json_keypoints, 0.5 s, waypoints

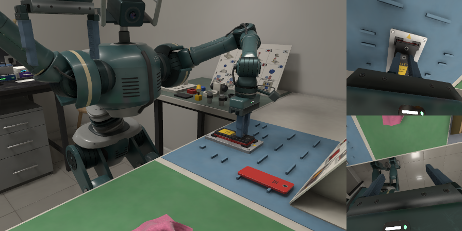R 312 -356 1140, 0 0 -100, 0 -100 0, 110. L 435 140 865, -1 0 -100, -2 -100 0, 21. Base. Camera 796 -591 1195, -63 70 -33, 74 67 0
{"right": {"points": [311.5, -355.6, 1259.6, 311.5, -290.7, 1139.5, 311.6, -420.7, 1139.6]}, "left": {"points": [435.4, 139.6, 984.9, 434.4, 119.2, 864.9, 435.2, 160.4, 864.9]}, "base": [0.0, 0.0, 0.000]}

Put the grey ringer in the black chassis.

{"right": {"points": [311.4, -355.7, 1259.6, 311.4, -290.7, 1139.6, 311.4, -420.7, 1139.6]}, "left": {"points": [435.2, 139.2, 982.8, 434.1, 111.3, 862.7, 435.2, 167.5, 862.8]}, "base": [-0.1, 0.0, 0.000]}
